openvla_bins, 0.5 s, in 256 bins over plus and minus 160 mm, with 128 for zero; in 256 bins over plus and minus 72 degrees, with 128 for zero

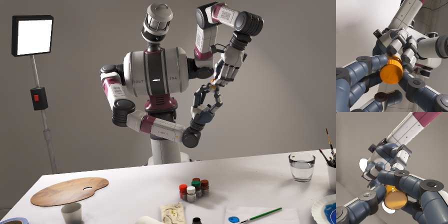R 170 -86 1233, 31 -82 -49, -81 -50 32, 19, tips 0 -16 144, 23 -7 139, 0 21 147, -23 15 146. L 188 -116 1211, -37 78 51, -21 -61 77, 16, tips 0 16 144, 23 -14 146, 0 -18 147, -23 8 139. Camera 550, -10 -97 -22

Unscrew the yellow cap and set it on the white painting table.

129 130 124 109 179 158 8 128 123 132 128 130 129 128 132 130 128 131 129 124 125 130 158 62 85 5 128 136 134 128 124 130 128 123 131 128 123 131
